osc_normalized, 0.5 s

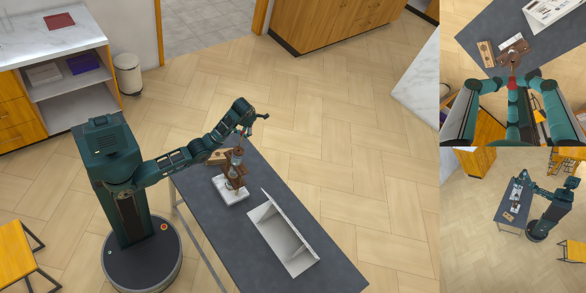R 70 583 536, -1 2 -100, 51 -86 -2, 15, tips 0 -17 150, 13 8 150, -13 7 150. Base. Camera 784 -53 1640, -49 36 -79, 49 87 9

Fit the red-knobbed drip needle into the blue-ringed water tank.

[0.004, 0.001, -0.045, 0.000, 0.000, 0.000, 1.00, 0.000, 0.000, 0.000, 0.000, 0.000, 0.000, -0.006, 0.000, 0.000, 0.000, 0.000, 0.000]
